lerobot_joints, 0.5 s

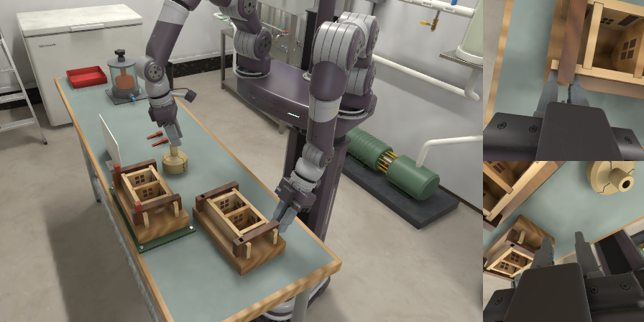R joints 0 31 21 93 13 47 33, 433 -151 201, -18 16 -97, -68 -73 1, 34. L joints 15 36 37 118 -20 -38 -8, 394 229 82, 46 -9 -88, -20 -98 0, 19. Torso joints 836. Base. Camera 982 615 782, -60 -55 -58, -69 72 3
{"right_j1.pos": -0.2, "right_j2.pos": 30.7, "right_j3.pos": 20.7, "right_j4.pos": 93.0, "right_j5.pos": 12.8, "right_j6.pos": 46.9, "right_j7.pos": 33.5, "right_grip.pos": 36, "left_j1.pos": 14.8, "left_j2.pos": 35.7, "left_j3.pos": 37.0, "left_j4.pos": 118.0, "left_j5.pos": -19.6, "left_j6.pos": -37.8, "left_j7.pos": -8.0, "left_grip.pos": 20, "t1.pos": 836.1, "forward.pos": 0.0, "left.pos": 0.0, "turn_left.pos": 0.0}

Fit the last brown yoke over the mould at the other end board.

{"right_j1.pos": 4.1, "right_j2.pos": 26.1, "right_j3.pos": 23.9, "right_j4.pos": 98.8, "right_j5.pos": 19.5, "right_j6.pos": 39.6, "right_j7.pos": 33.3, "right_grip.pos": 43, "left_j1.pos": 14.4, "left_j2.pos": 35.6, "left_j3.pos": 37.2, "left_j4.pos": 118.0, "left_j5.pos": -18.7, "left_j6.pos": -37.7, "left_j7.pos": -8.6, "left_grip.pos": 40, "t1.pos": 836.0, "forward.pos": 0.1, "left.pos": 0.0, "turn_left.pos": 0.0}
